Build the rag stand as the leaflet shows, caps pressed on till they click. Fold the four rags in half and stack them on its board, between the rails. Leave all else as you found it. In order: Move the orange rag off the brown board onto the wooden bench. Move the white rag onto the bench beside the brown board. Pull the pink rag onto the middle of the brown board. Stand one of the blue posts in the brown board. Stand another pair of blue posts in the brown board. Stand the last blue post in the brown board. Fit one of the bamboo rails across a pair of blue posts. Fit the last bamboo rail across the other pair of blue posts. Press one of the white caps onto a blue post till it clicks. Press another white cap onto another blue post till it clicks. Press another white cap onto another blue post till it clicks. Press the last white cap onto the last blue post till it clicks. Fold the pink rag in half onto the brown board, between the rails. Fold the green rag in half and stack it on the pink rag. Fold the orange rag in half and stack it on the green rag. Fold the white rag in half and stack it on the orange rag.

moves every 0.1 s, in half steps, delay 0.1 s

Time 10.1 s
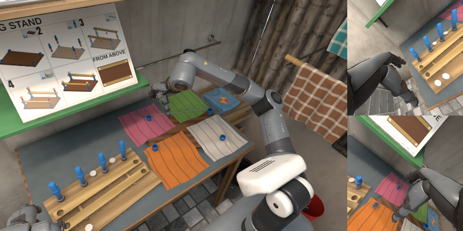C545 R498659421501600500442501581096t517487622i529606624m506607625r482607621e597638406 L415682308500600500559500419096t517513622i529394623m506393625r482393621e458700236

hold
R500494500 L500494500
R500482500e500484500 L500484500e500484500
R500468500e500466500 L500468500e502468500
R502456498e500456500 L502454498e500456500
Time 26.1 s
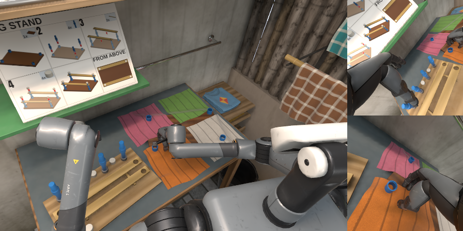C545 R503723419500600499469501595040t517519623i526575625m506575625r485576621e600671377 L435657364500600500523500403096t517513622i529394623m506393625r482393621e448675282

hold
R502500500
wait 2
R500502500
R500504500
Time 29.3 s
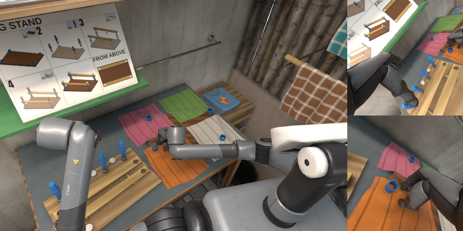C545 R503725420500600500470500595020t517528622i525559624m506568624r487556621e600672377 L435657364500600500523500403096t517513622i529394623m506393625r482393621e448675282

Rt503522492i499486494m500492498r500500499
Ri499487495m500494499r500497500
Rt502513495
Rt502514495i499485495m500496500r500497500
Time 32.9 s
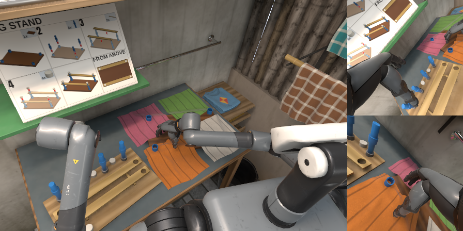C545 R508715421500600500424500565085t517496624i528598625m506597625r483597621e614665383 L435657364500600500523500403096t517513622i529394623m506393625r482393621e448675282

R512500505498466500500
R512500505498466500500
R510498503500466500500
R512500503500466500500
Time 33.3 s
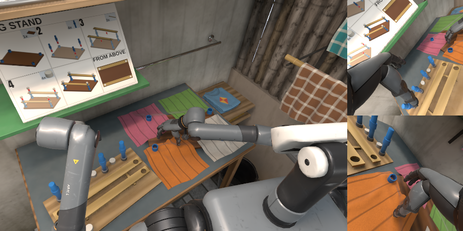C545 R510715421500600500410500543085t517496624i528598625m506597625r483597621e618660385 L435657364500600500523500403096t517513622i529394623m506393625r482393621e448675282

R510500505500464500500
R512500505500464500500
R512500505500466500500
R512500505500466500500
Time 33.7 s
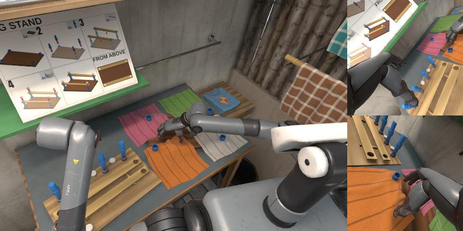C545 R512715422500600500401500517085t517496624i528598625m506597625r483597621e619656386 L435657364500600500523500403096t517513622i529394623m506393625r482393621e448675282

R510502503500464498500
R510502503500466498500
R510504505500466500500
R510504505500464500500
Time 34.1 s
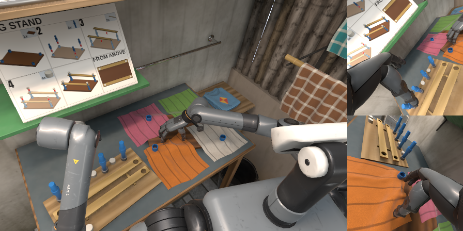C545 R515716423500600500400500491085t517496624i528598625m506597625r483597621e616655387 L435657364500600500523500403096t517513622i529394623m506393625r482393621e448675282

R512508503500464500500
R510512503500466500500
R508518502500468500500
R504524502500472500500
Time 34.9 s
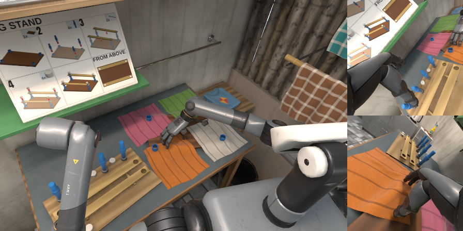C545 R518722424500600500413500450085t517496624i528598625m506597625r483597621e605656386 L435657365500600500523500403096t517513622i529394623m506393625r482393621e448675282

hold
hold
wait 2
R502504500
hold
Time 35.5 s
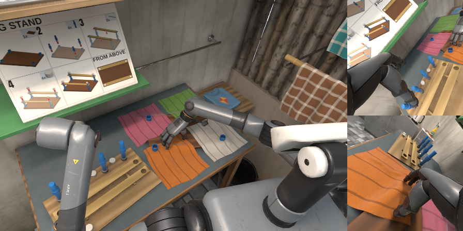C545 R518723424500600500414500449085t517496624i528598625m506597625r483597621e604657386 L435657364500600500523500403096t517513622i529394623m506393625r482393621e448675282

R500504500
R498504500
hold
R500502500
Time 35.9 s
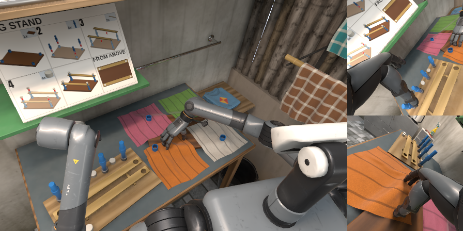C545 R518724425500600500414500449085t517496624i528598625m506597625r483597621e603657386 L435657364500600500523500403096t517513622i529394623m506393625r482393621e448675282

R502504500
hold
R500504500
hold
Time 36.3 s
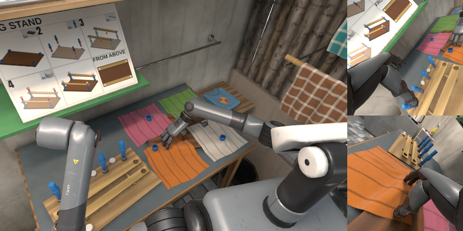C545 R518724425500600500414500449085t517496624i528598625m506597625r483597621e603657385 L435657364500600500523500403096t517513622i529394623m506393625r482393621e448675282

hold
Rt500501500m500499500
R500506498t500506500i499494500m500493500r500495500
R498506498t500512500i499489500m500488500r501489500
R496506498t500512500i499489500m500488500r501489500
R496506498t500512500i499489500m500501500r501489500
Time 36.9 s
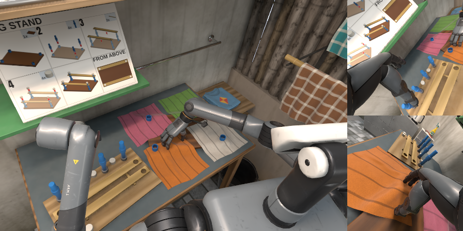C545 R517725424499600500414500449073t517502624i527589625m506592624r484590621e603657385 L435657364500600500523500403096t517513622i529394623m506393625r482393621e448675282

R496506498t500512500i499489500m500504500r501489500
R496508498t500512500i499489500r501490500
R496508496t501512500r500495499
R496508498t501508500i500497499m500495500r500504499
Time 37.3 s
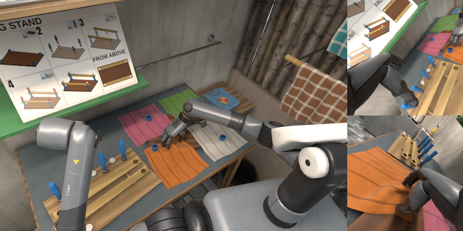C545 R516724423500600500414500449062t516509624i527582625m506594624r485577621e602657385 L435657364500600500523500403096t517513622i529394623m506393625r482393621e448675282

R498506498t502519498i499491499m500489500r500504500
R496506498t503530494i499485497m500486499
R494508498t503530493i499484497m500487499r500497500
R496506498t502522493i499486497m500487498r501492500
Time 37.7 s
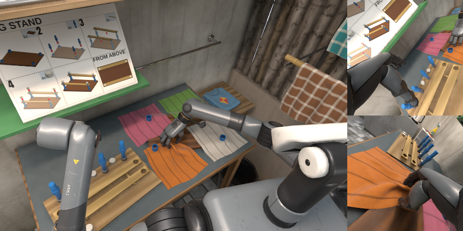C545 R515725423500600500414500449029t518532621i526569623m506584624r484580621e602657385 L435657364500600500523500403096t517513622i529394623m506393625r482393621e448675282

R498504498t500508498m500488499r501490500
R498506498t499497503i500497501r501491500
R498506498t499492505i500501502m500496501r501493500
R498506500t499491504m500497501r500495500
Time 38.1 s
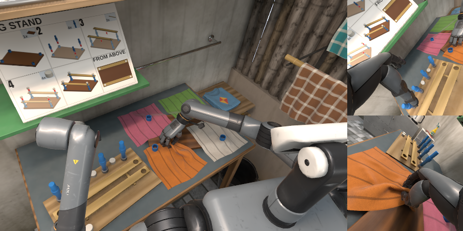C545 R513725422499600500414500449009t518541619i525560622m506574623r485569621e601658385 L435657364500600500523500403096t517513622i529394623m506393625r482393621e448675282

Rt499493502m500497501r500495500
R500506500t499494501
Ri500503501r500497500
Rt499495502
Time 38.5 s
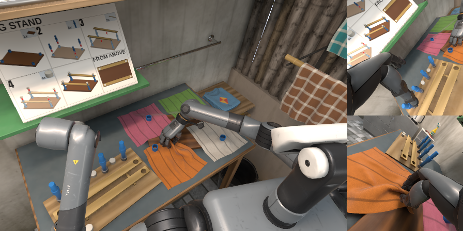C545 R513725422499600500414500449014t518535621i525560623m506571623r486564621e600658385 L435657364500600500523500403096t517513622i529394623m506393625r482393621e448675282

Rt499495502i500503501m500500501
hold
Rt500503499i500498500m500497500
R502508500t501513496i499492498m500494499
R500506500t503523491i499487496m500491498r500499500
R500506500i499487496
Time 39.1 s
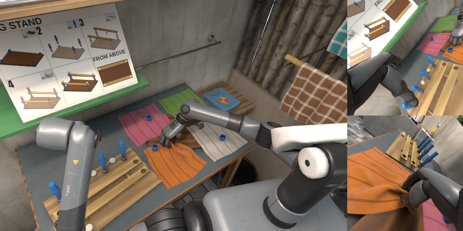C545 R513725421499600500414499449010t518538621i525560623m506570624r486562621e600658385 L435657364500600500523500403096t517513622i529394623m506393625r482393621e448675282

R500504500t502515493i499489496m500493498r500498500
R498506498t502515493i499488496m500495499r500497500
R496506498t503516493i499487495r500497500
R496504498m500497500r500497500
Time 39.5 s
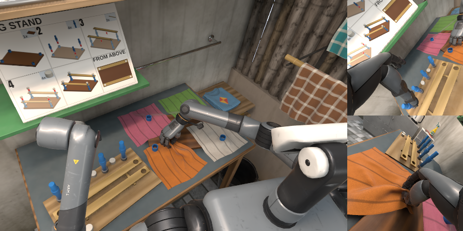C545 R512725421500600500414500449000t517544619i524557623m506561622r486560621e600658385 L435657364500600500523500403096t517513622i529394623m506393625r482393621e448675282

R494506498t504516493m500497500
R494506496t504517492i499486495m500496499r500498500
R494504496
R492504496r500498500
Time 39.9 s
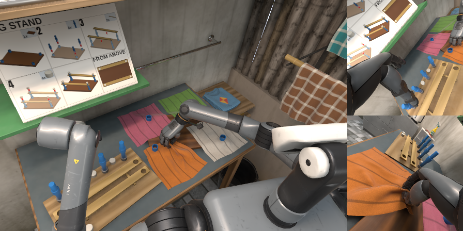C545 R512725421500600500414500449000t516544620i524556623m506560623r487557621e600658384 L436657364500600500523500403096t517513622i529394623m506393625r482393621e448675282

R490504493t504518492i499486495m500496499 L498500500
R490506493
Rt504519492
R496504498i499486494r500499500
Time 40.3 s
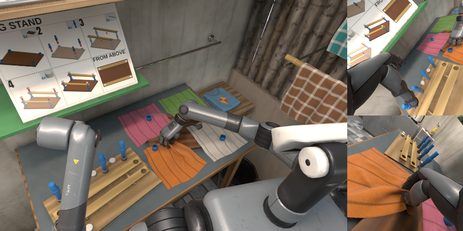C545 R511725421500600500414500449000t515543620i524554623m506559623r487556621e599658384 L436657364500600500523500403096t517513622i529394623m506393625r482393621e448675282

Rt505520491m500496499 L498502502
Rt505520491r500498500
Ri499485494
Rm500495498
Rt505521491
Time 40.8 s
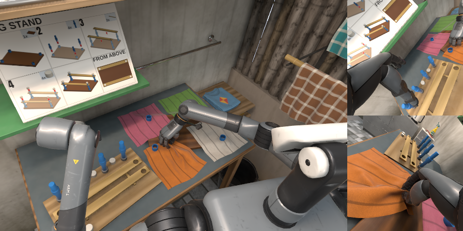C545 R511725420500600500414500449000t515544621i524554624m506558623r487554621e599658384 L435657364500600500523500403096t517513622i529394623m506393625r482393621e448675282

Rt505521490
R498500500i499485493r500499500
R498498500t505521490
R496492496i499484493
R494482494
R494472496
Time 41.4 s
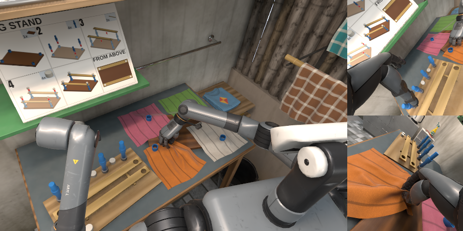C545 R510724420500600500414500449000t515544621i524555624m506558623r487553621e599658385 L435657364500600500523500403096t517513622i529394623m506393625r482393621e448675282

R492466496
R488468495m500494498
R484470495
R480472495
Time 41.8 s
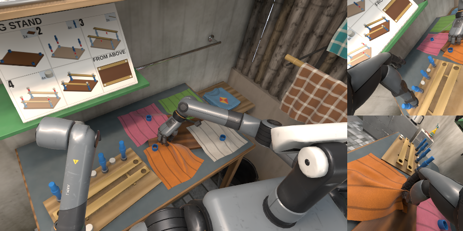C545 R508717419500600500414500449000t515544621i524555624m506558623r487553621e600655386 L435657364500600500523500403096t517513622i529394623m506393625r482393621e448675282

R478474493t506522490
R478474493
R480476495r500499500
R482480495i499483492
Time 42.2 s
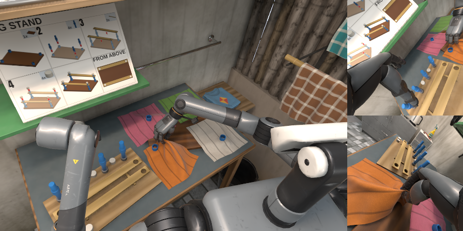C545 R504712418500600500414500449000t515545621i524555624m506558624r487553621e597653386 L435657364500600500523500403096t517513622i529394623m506393625r482393621e448675282

R486484495m500493497
R490488497
R494492498i499482493
hold
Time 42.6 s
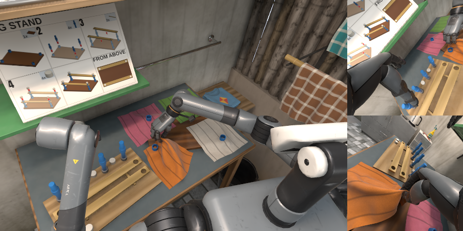C545 R501708417500600500414500449000t515545621i524555624m506559624r487552621e594651386 L435657364500600500523500403096t517513622i529394623m506393625r482393621e448675282

hold
Rt506523489r500499500
hold
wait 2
Ri499482492
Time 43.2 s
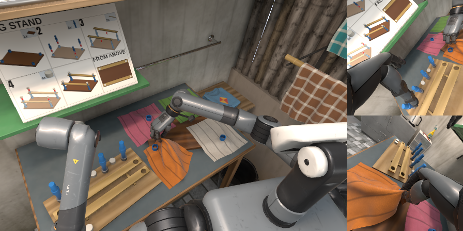C545 R500708417500600500414500449000t515544621i524554625m506558624r487551621e594651386 L435657365500600500523500403096t517513622i529394623m506393625r482393621e448675282

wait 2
R498494500
R496490500
R492484498
R490480497m500492497
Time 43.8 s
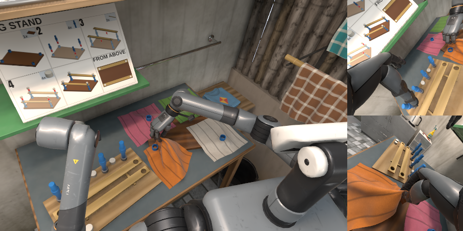C545 R500707417500600500414500449000t515544621i524554625m506558624r487551621e594651386 L435657365500600500523500403096t517513622i529394623m506393625r482393621e448675282

R490480497
R492480498
R492480500r500499500
R492480500
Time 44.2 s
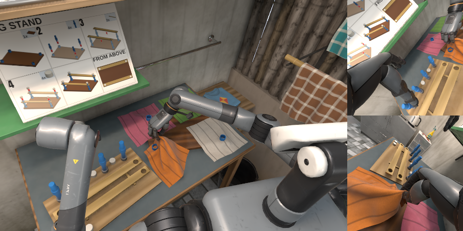C545 R498703416500600500414500449000t514544621i524554625m506558625r487551621e592649386 L435657365500600500523500403096t517513622i529394623m506393625r482393621e448675282

R492482498t506523489
R494486498m500492496
R498490498
Ri498481492
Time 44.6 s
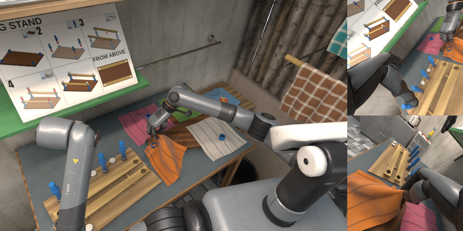C545 R496701416500600500414500449000t514545622i524555625m506558625r487550621e591648386 L435658365500600500523499403096t517513622i529394623m506393625r482393621e448675282

hold
Rt506524488
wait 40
R502496498500502504500 L508506506500504500500t500496501i500504501m500505500r500505500e495490488
R502496498498504506500e516500505 L515514515500506500500t500490502i499510501m500511500r501511500e491482479
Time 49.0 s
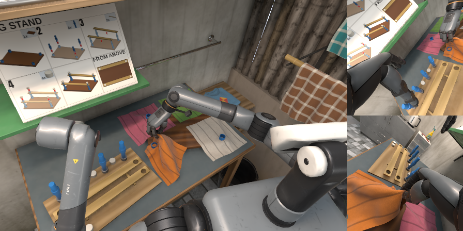C545 R496701416500600500414500449000t514544622i524554625m506558625r487550621e591648386 L435658365500600500523500403096t517513622i529394623m506393625r482393621e448675282

R502498498497508510500 L524520526500510500500t500490501i499511501m500512500r501512500e493488486
R504498500497510512500 L530526534502512500500t500488500i499512500m500512500r501512500e500498502
R504500500495510512500 L532530536500514500500t500489500i499511500m500512500r501512500e501506510
R504498500495510514500 L532532536500514500500t500488500i499511500m500512500r501512500
